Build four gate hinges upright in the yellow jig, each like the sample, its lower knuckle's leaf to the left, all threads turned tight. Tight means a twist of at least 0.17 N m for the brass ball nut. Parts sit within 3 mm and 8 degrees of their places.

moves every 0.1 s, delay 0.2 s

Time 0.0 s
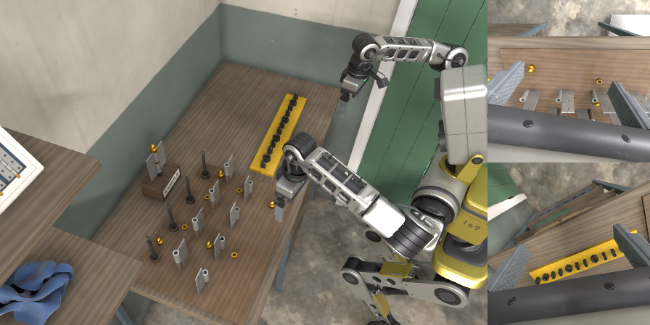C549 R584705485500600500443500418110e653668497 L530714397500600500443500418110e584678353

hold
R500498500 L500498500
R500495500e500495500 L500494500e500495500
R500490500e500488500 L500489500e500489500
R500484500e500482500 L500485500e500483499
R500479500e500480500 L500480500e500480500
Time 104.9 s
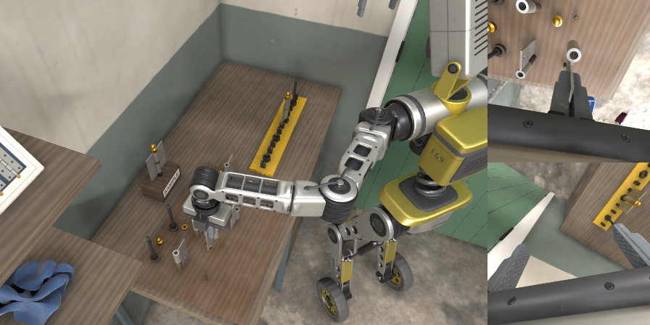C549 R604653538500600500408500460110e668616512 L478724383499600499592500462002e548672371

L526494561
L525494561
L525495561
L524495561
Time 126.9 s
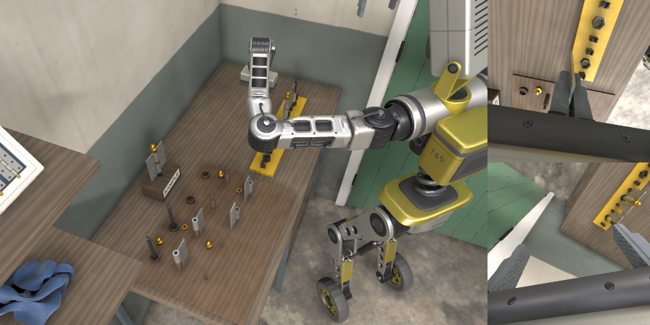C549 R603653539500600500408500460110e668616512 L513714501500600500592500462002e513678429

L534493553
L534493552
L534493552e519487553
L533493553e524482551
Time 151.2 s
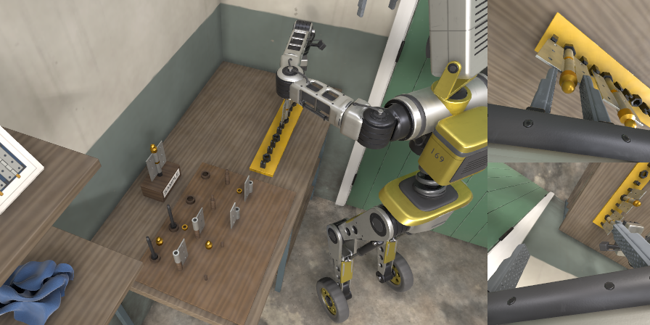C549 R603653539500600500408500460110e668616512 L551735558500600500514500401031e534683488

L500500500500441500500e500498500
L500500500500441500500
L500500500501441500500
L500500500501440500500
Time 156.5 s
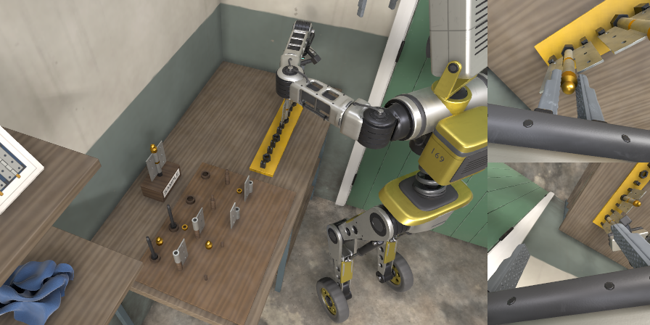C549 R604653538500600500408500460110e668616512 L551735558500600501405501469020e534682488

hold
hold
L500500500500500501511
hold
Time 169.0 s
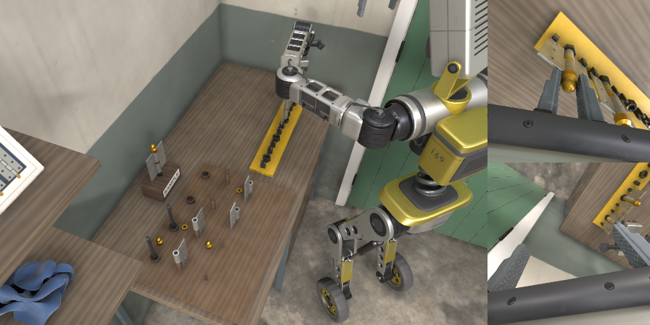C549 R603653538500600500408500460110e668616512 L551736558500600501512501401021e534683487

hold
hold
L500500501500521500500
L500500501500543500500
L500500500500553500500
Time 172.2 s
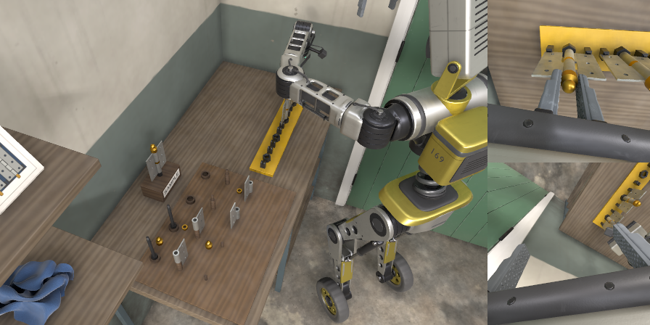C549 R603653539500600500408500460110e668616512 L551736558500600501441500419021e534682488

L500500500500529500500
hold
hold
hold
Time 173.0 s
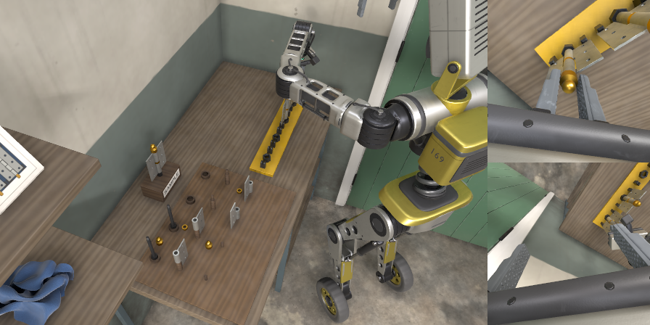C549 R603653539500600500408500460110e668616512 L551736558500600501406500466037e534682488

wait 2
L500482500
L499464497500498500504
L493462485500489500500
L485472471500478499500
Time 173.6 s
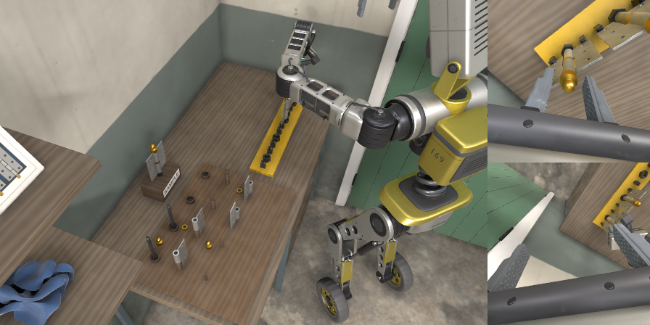C549 R603653539500600500408500460110e668616512 L551733558499600501406500466038e534681488

L479485461500469499500
L478494456499465499500
L478498455499464499500
L478500455500464500500
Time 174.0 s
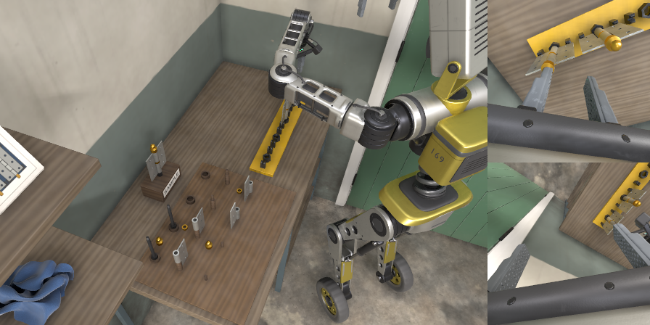C549 R603653538500600500408500460110e668616512 L545720548499600501420500440042e526676478

L477500454500463500500
L477499454499463499500
L478499455499464499500
L478500455499464500500
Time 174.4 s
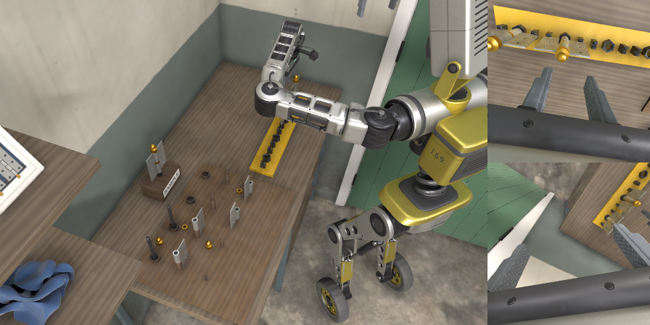C549 R603653539500600500408500460110e668616512 L536720528499600501462501407042e516677459

L477500455499463500500
L477499455500463499500
L478498455500464499500
L478499455499464500500
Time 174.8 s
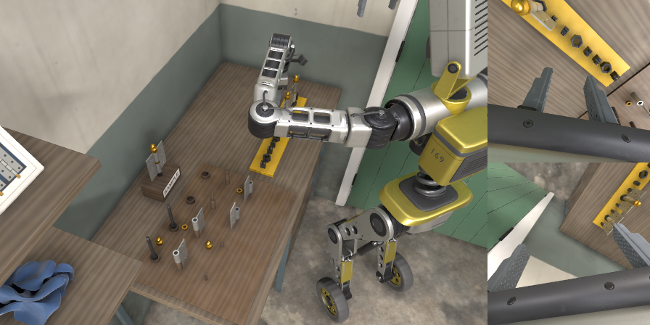C549 R603653539500600500408500460110e668616512 L526719508499600500516501401042e512678439

L478499455499464500500
L478499455500464500500
L477499455500464500500
L477499455499464500500
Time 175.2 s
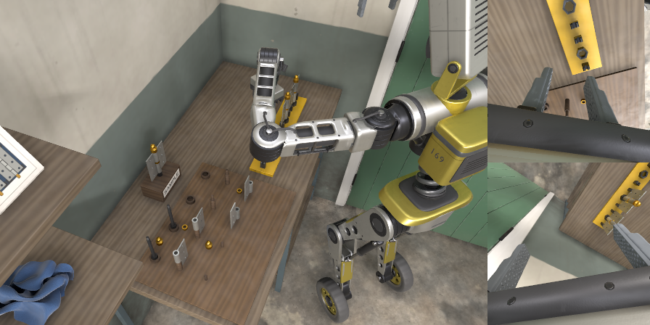C549 R603653539500600500408500460110e668616512 L516719489500600500565500424042e514678418

L478499455499464500500e516502464
L478499456500465500500e517504467
L479499458500467500500e516504471
L482501463500470500500e516502476
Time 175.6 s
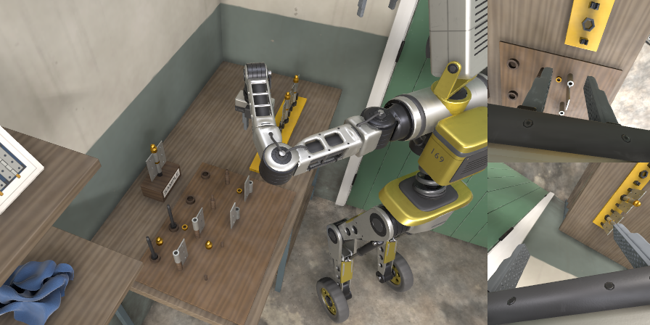C549 R603653539500600500408500460110e668616512 L506718469500600500595500469042e521679400

L488508475499480500500e511501484
L494513487499491500500e506501491
L498509496500497500500
L499503500
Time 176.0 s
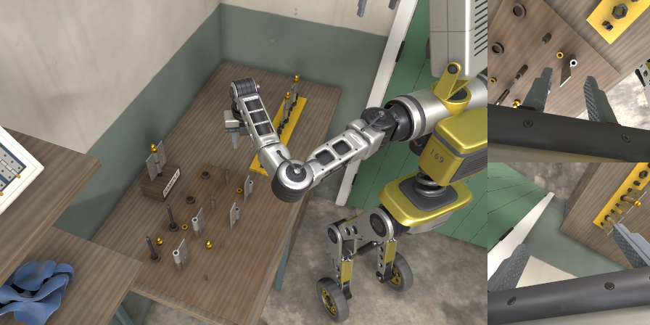C549 R604653538500600500408500460110e668616512 L499720454500600500599500511042e527680390

hold
hold
hold
B498500495
B496500487
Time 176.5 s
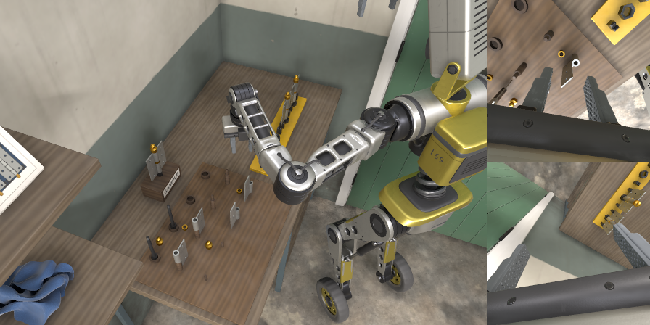C549 R603653539500600500408500460110e668617512 L498722453500600500599500514042e528680389

B492500477
R501500500 B489500467
B486501458
L501500501 B484501450
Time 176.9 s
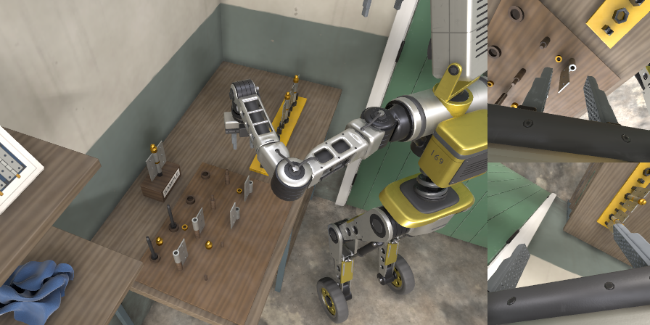C549 R609653538500600500406500465110e671617509 L499722458500600500600500509042e527680391

B481501443
R501500500 B479501437
B477501431
B476502426
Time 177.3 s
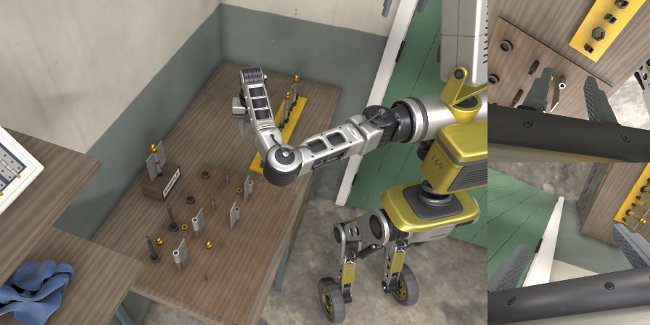C549 R626653535500600500402500480110e682617498 L506722474500600500600500493042e522680403

B475502422
L500500501 B474502420
B474502419
B474502420
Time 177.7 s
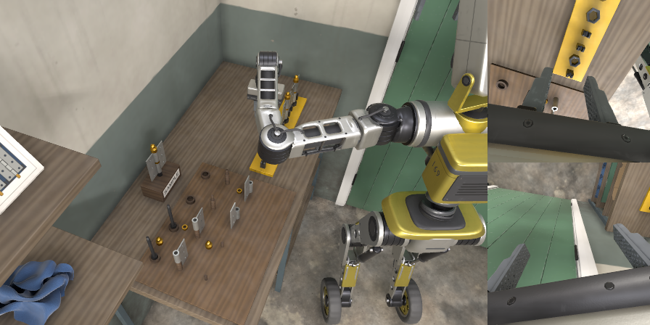C549 R650653527500600500400500502110e696617478 L519722494500600500596500471042e519680420

R500500500 B474502421
B474502423
B476502426
B477501430
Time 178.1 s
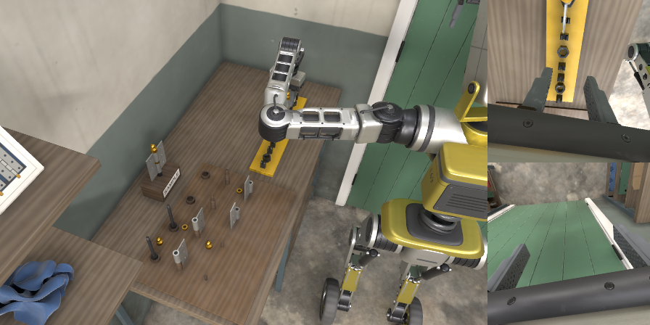C549 R673653511500600500404500526110e706617453 L537722512500600500586500449042e520680440

L499500500 B479501436
B481501443
B484501451
R499500501 B487501459
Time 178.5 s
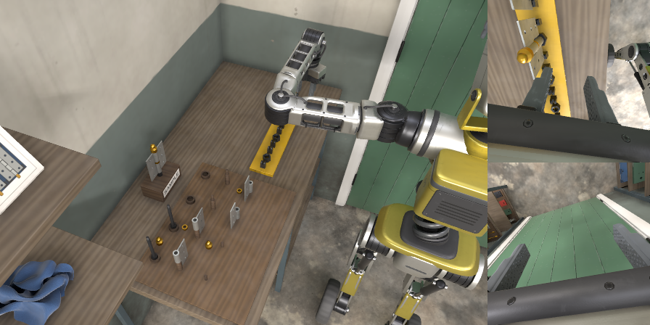C549 R689653494500600500411500545110e709617430 L556722522500600500574500432042e524680457

B490500467
L499500500 B492500476
B495500486
R499500501 L499500499 B497500497
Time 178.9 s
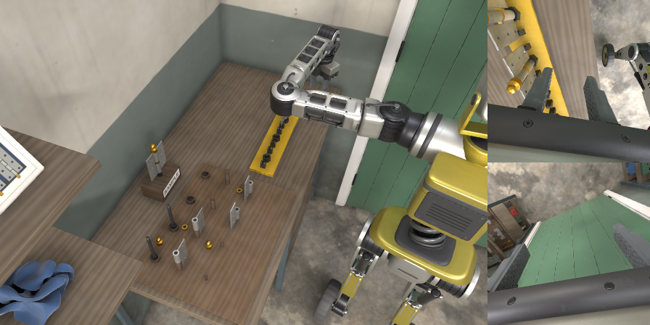C549 R696653483500600500417500556110e708617414 L568722527500600500565500424042e529680467

L499501500 B494500510
B487500525
R498499499 L498500498 B477499539
B469498551
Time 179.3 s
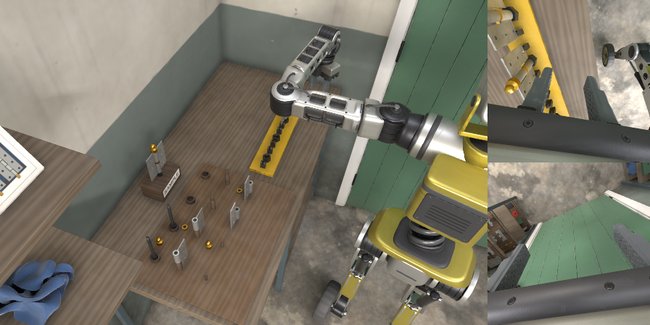C549 R694653483500600500417500555110e707617414 L565722525500600500566500425042e528680465

B463498561
R499500499 L499499499 B460498568
R499500500 B458497572
B459497572
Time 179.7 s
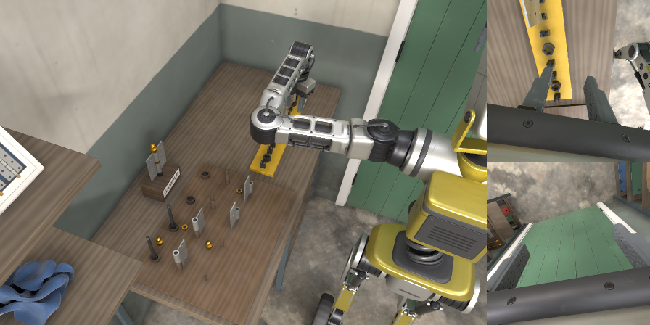C549 R673653478500600500409500541110e698617413 L539722499500600500577500436042e514680438

B461497568
B465498560
B471499550
L501500501 B478499538
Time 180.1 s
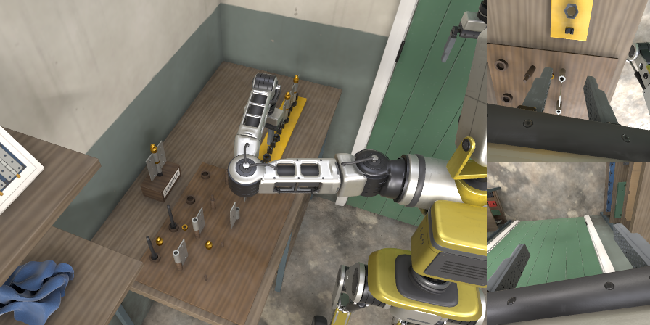C549 R644653467500600500402500519110e683617409 L509722455500600500590500456042e498680385

L501501502 B486499524
R502501501
L501500502
R501500502
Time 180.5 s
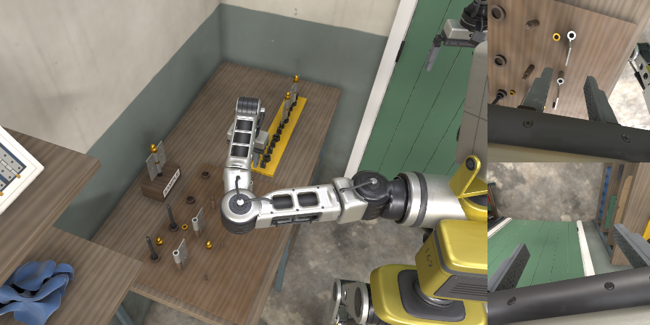C549 R636653461500600500401500511110e679617407 L502722439500600501593500463042e497680369

hold
hold
L500500500
hold
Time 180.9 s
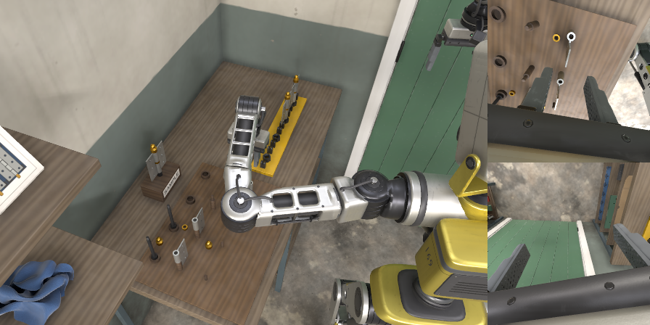C549 R636653462500600500401500511110e679617407 L502722440500600500593500463042e497680370

hold
L498500498
L490501492
L479502483
L466503472
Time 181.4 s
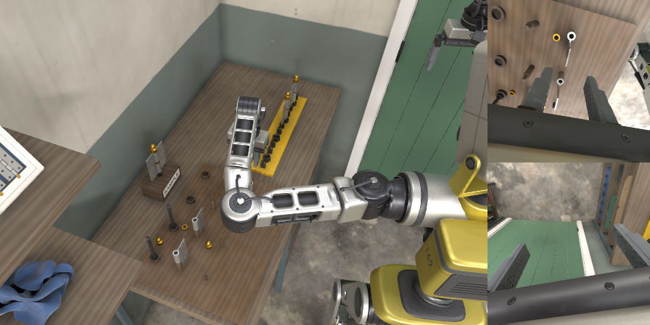C549 R636653462500600500401500511110e679617407 L502722440500600500593500463042e497680369

L456504464
L451504460e508502470
L450504458e510504475
L450505458e508502480
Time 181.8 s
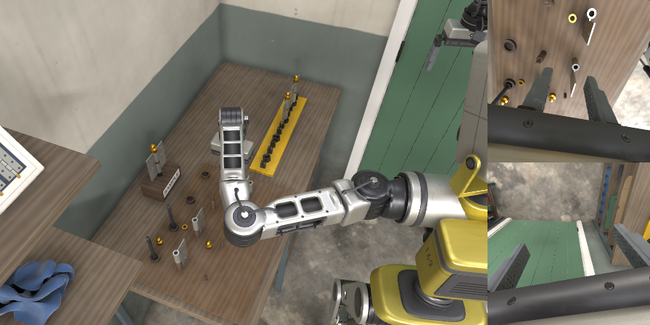C549 R636653462500600500401500511110e679617407 L488723429500600500593500463042e499680359

L450505459500501501500e506500486
L450504459e504499491
L450504459e501499497
L450505459e498498503
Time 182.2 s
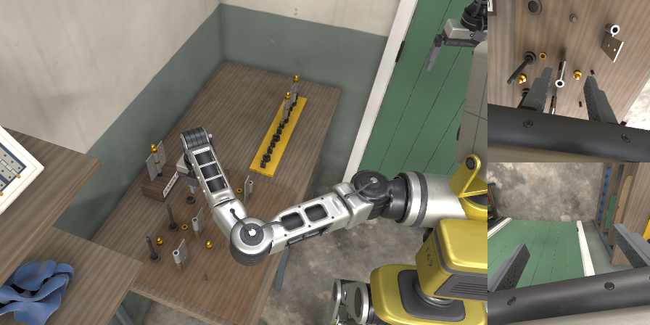C549 R636653462500600500401500511110e679617407 L467725411500600501593500462042e502681350

L450505460e497497510
L453505462e492498516
L459506468
L473510480
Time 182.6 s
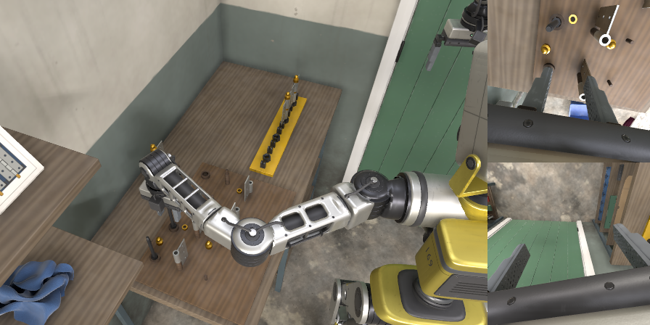C549 R636653462500600500401500511110e679617407 L445727394501600501592500462042e502680350

L487513491499501501500
L495509498
hold
hold
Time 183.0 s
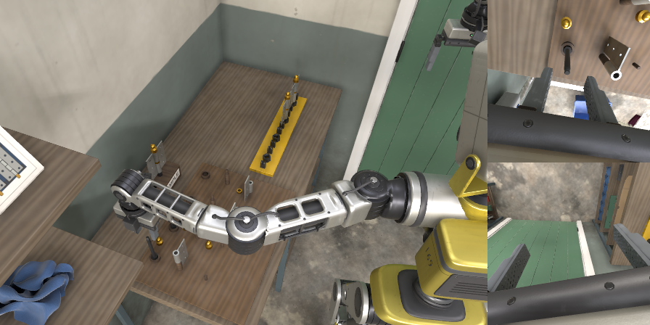C549 R636653462500600500401500511110e679617407 L433731384500600500592500461042e500680357

hold
hold
hold
L501511501500499500500
L501523501
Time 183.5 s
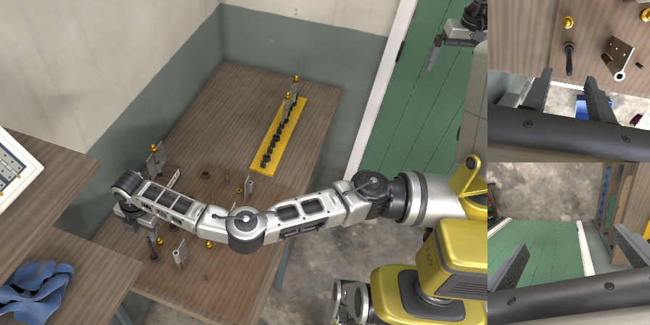C549 R636653462500600500401500511110e679617407 L432732384500600500592500461042e499681357

L500532501
L500535500500499500500
L500529500
L500519500
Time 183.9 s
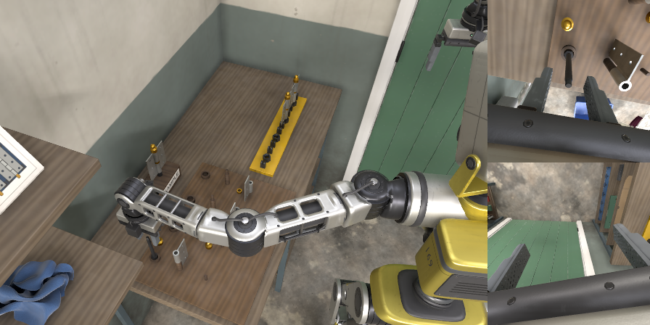C549 R636653462500600500401500511110e679617407 L432741384500600500593500462042e500684357

L500509500
hold
hold
L500500500500500500460
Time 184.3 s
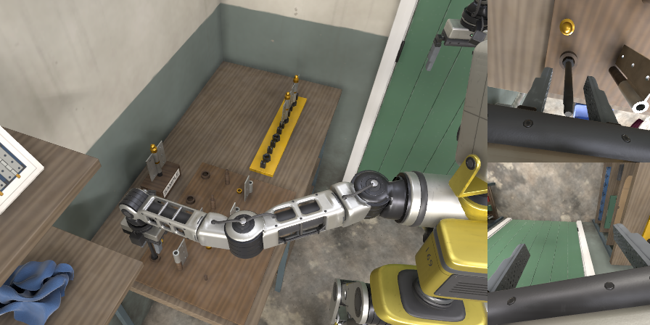C549 R636653462500600500401500511110e679617407 L433750384500600500593500463042e499687358

L500500500500500500460
L500500500500500500467
hold
hold
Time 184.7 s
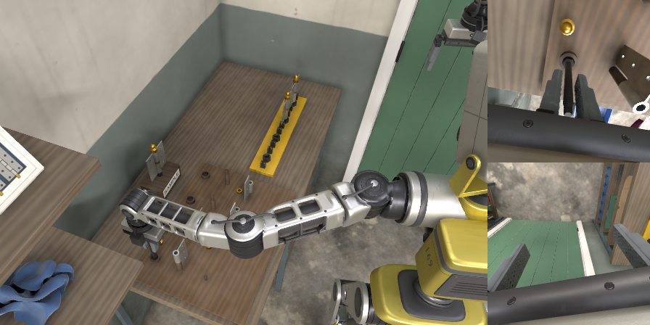C549 R636653462500600500401500511110e679617407 L433750384500600500593500463009e499687358

hold
L500489500e500500499
L500476500
L503460503
L508448508
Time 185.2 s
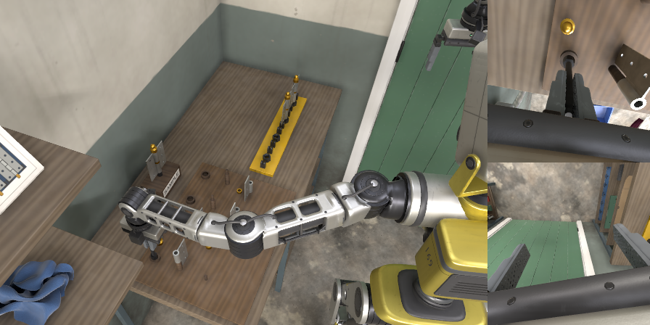C549 R636653462500600500401500511110e679617407 L432747384500600500593500463009e500687358

L518448520
L528458532e502491493
L536475541
L540490547
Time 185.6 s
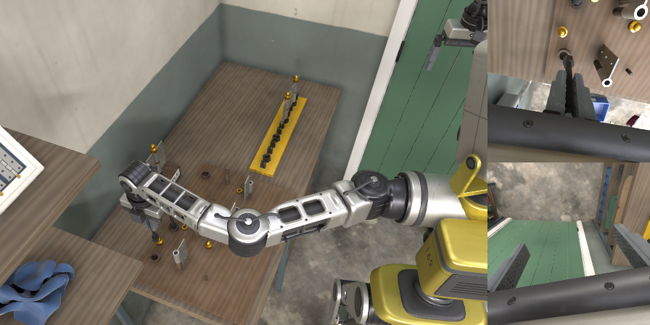C549 R636653462500600500401500511110e679616407 L438726390499600500593500463009e500679355

L543499549
L544502550
L544503550e495504514
L544504550e494506518
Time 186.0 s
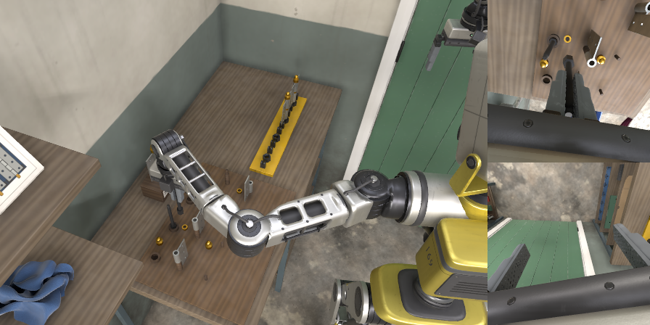C549 R636653462500600500401500511110e679616407 L455722409499600500593501463009e501679354

L544504549
L544503549
L543503549
L543502549
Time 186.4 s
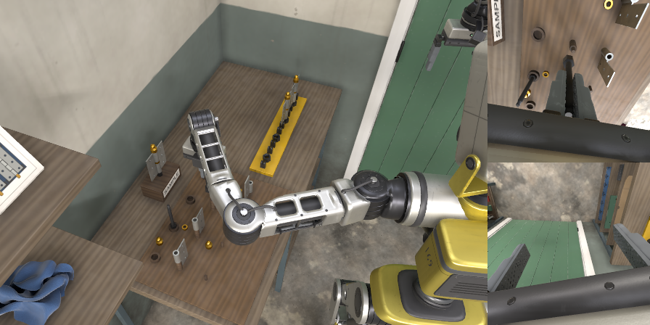C549 R636653462500600500401500511110e679617407 L474724430499600500593500463009e498680362

L543503549
L543503549
L543502548
L543503548
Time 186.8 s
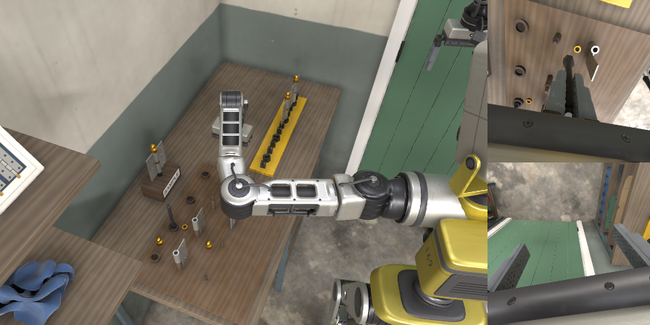C549 R636653462500600500401500511110e679617407 L493725452500600500593500463009e496679378

L542506548
L540511546
L532524536e512503537
L522535525e509504524
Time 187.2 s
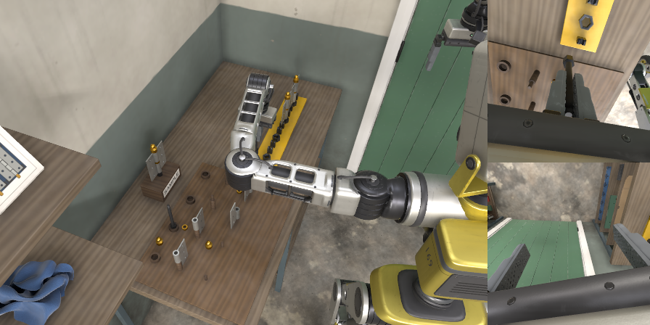C549 R636653462500600500401500511110e679617407 L512727472500600499593500463009e498680399

L511532513
L504522504
L500511500
hold
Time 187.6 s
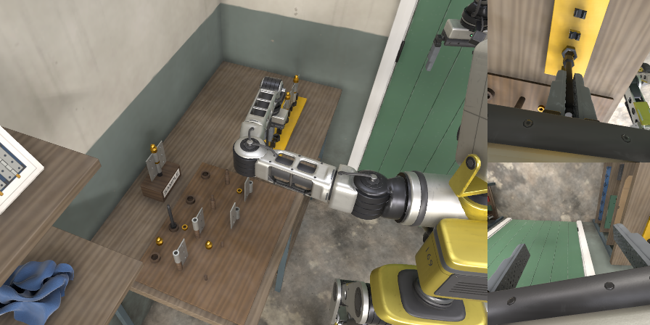C549 R636653462500600500401500511110e679616407 L520740482500600500593500463009e503683412

hold
hold
L500504500
L501509499
L501512499
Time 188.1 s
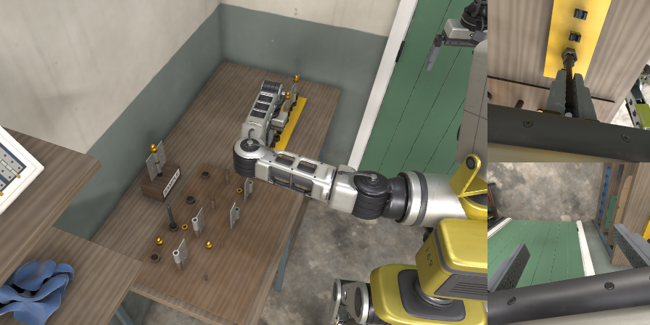C549 R636653462500600500401500511110e679616407 L520742482500600500593500463009e503683412

L500511500
L500511500
L500511500
L500507500
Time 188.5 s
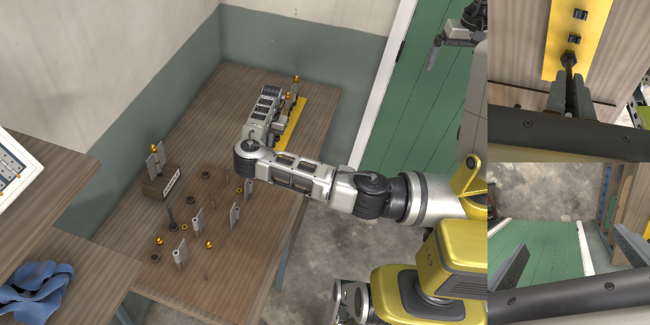C549 R636653462500600500401500511110e679616407 L520746482500600500593500463009e503684412

hold
hold
L500502500500500500517
hold
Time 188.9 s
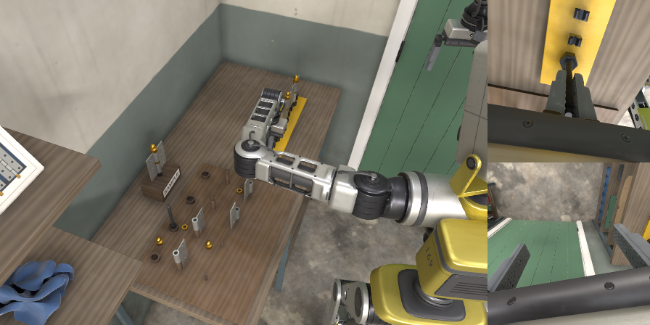C549 R636653462500600500401500511110e679616407 L520749482500600500593500463009e503685412

hold
hold
L500499500
hold
hold
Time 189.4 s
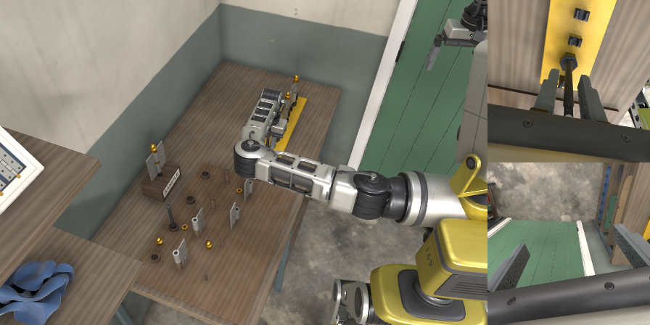C549 R636653462500600500401500511110e679616407 L520749482500600500593500463026e503685412

hold
L500488500
L500474500
L500460500
L499454497500500500518
L493463483
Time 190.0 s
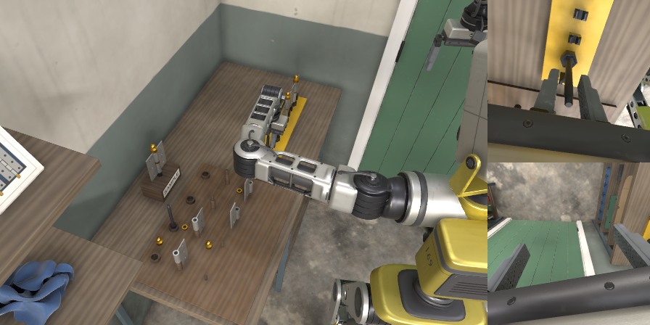C549 R636653462500600500401500511110e679616407 L520744482500600500593500463026e503684412

L486479467
L480496454
L477507449
L477513447499501500500
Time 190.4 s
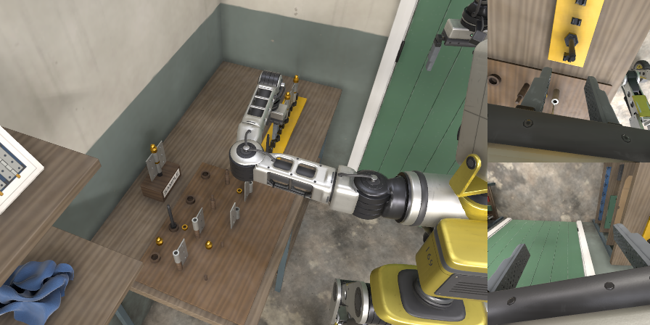C549 R636653462500600500401500511110e679616407 L517729475500600500593500463044e500681405

L478514448e496498445
Re500501500 L480514453e500500450
L483513461
L489514476
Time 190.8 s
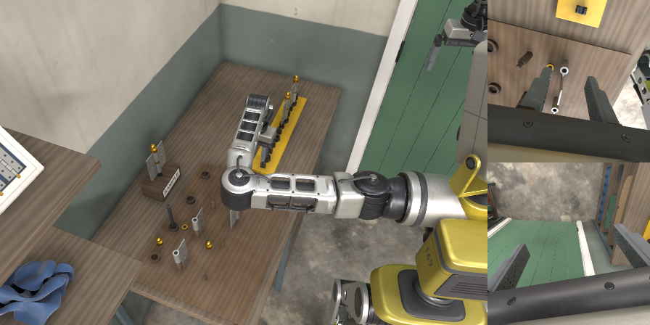C549 R636653462500600500401500511110e679617407 L507733452500600500592500462044e496679381

L495515488
L498509497
hold
hold
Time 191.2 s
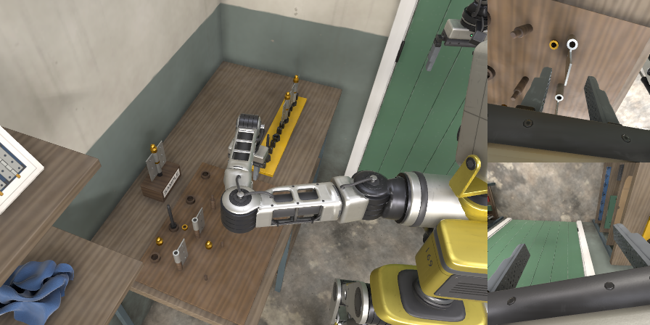C549 R636653462500600500401500511110e679617407 L502739441500600500592500462044e497678369

hold
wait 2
L501515501
L501530501501501500500
L500533500
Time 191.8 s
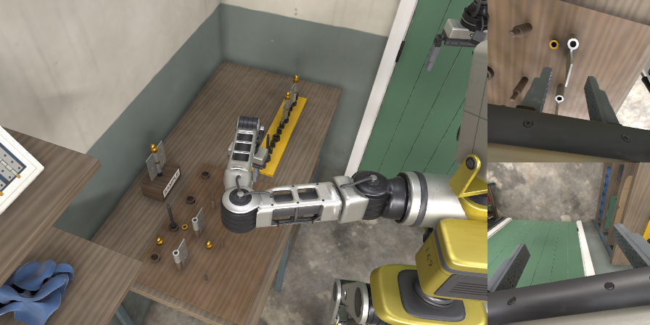C549 R636653462500600500401500511110e679617407 L502740440500600500592500462044e497678369

L500527500
L500515500
L500505500
hold
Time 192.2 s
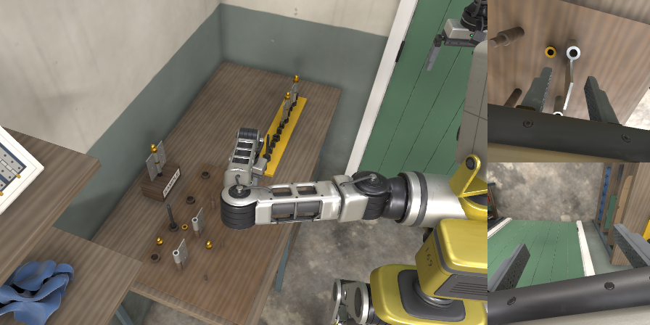C549 R636653462500600500401500511110e679617407 L502752441500600500592500461044e496678371

L500500500500500500460
L500499500500500500460
L500499500500500500460
L500500500500500500486
